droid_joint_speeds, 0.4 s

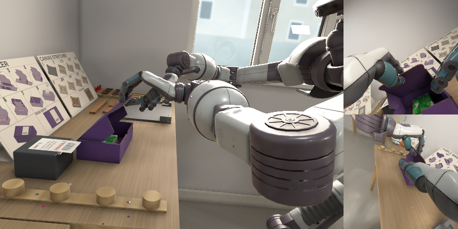R joints 88 61 -54 114 92 -60 -9, 673 -183 938, -4 16 -99, 56 82 11, 36, tips 73 128 92, 38 178 119, 6 190 126. L joints 106 36 -88 120 -12 -80 90, 805 -5 1024, 78 -5 -62, -62 4 -78, 0, tips 22 -47 153, 31 -65 154, 6 -65 155. Torso joints 380. Base. Camera 670 817 1227, -2 -96 -28, -99 0 10

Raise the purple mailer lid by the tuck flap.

[0.01, -0.09, -0.05, 0.00, -0.12, -0.03, 0.14, 0.70, 0.000, 0.000, 0.000, 0.000, 0.000, 0.000, 0.000, 0.000, 0.000, -0.03, -0.02, 0.02, 0.08, -0.02, -0.14, -0.03, 1.00, 0.000, 0.000, 0.000, 0.000, 0.000, 0.000, 0.000, 0.000, 0.000, 0.000, 0.000, 0.000, 0.000]
